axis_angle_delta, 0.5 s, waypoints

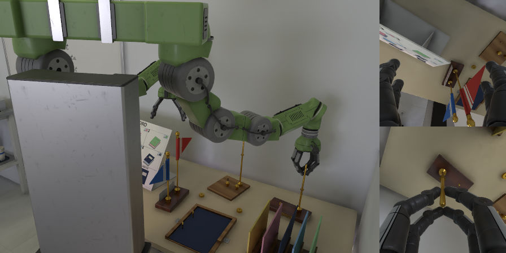R 462 -615 211, -1 0 -100, -18 98 0, 2, tips 18 -9 147, 18 9 146, -18 6 146, -18 -5 146. L 636 -19 333, 0 0 -100, 0 -100 0, 126, tips 18 74 147, 18 -74 147, -18 -74 147, -18 74 147. Base. Camera -690 -344 815, 92 15 -36, 17 -98 2

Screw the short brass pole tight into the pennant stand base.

right position: -0.2 -1.1 0.1; rotation: -0.01 0.00 -1.00 38.1; gripper: 0.0; thumb: 0.1 1.0 -0.4; index: 0.0 -1.1 -0.5; middle: 0.0 -0.8 -0.4; ring: 0.0 0.8 -0.4
left position: 0.0 0.0 0.0; rotation: -0.69 -0.72 -0.04 0.1
base: 0.0 0.0 0.0
